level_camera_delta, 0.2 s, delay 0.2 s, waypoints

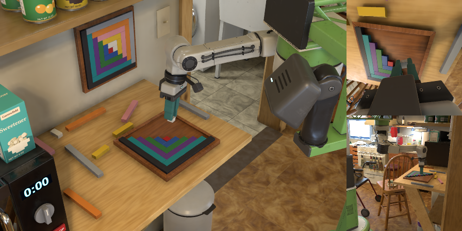R -9 855 1153, -11 99 -12, 45 16 88, 19. Base. Camera 1921, 0 60 80, 100 0 0

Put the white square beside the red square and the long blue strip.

R500508467492531499481 B500500500
